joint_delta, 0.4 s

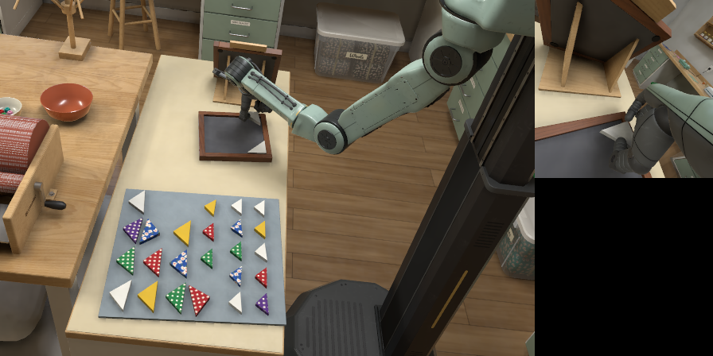R joints 36 27 73 -37 -99 86, 474 -434 47, 1 1 -100, -62 -78 -1, 22, tips 23 27 129, 22 84 131, 8 53 80, -13 49 72. Torso joints 671. Base. Camera 514 1056 1169, -6 -73 -68, -99 -4 13

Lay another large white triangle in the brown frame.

R515521446494507543485t500503499i500496499m500500500r500500500 B500500500
